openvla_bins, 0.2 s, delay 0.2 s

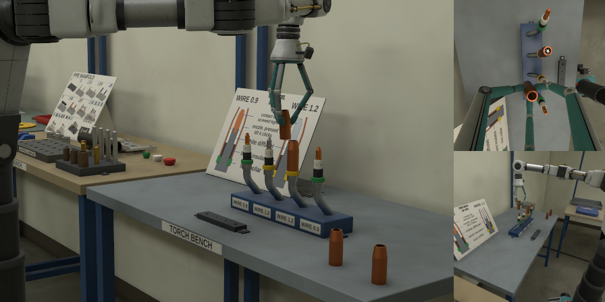R 146 -77 1885, -3 99 12, -100 -2 -9, 21, tips 0 -16 198, 16 9 199, -14 9 199. Base. Camera 482, 1 -99 -17

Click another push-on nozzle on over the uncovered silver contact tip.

119 128 121 130 129 126 43 128 128 128 128 128 128 128 128 128 128 128 128
